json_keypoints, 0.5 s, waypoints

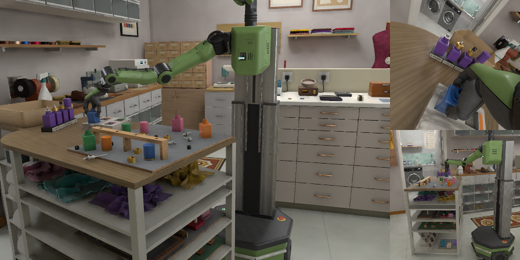R 497 -684 955, -1 -1 -100, -1 -100 1, 39, tips 15 19 124, 24 72 125, 7 74 125, -10 42 56. Base. Camera 1808 418 1260, -90 -38 -24, -38 92 -2
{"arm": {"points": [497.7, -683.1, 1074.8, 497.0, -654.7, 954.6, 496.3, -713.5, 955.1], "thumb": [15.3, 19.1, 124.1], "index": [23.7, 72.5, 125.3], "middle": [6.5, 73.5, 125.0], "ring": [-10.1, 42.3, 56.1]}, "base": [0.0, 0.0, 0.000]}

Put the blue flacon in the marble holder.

{"arm": {"points": [498.0, -683.4, 1063.8, 497.3, -662.3, 943.6, 496.8, -706.5, 944.0], "thumb": [16.3, 38.4, 120.1], "index": [22.6, 62.1, 123.1], "middle": [6.2, 63.0, 121.9], "ring": [-10.1, 42.0, 56.6]}}
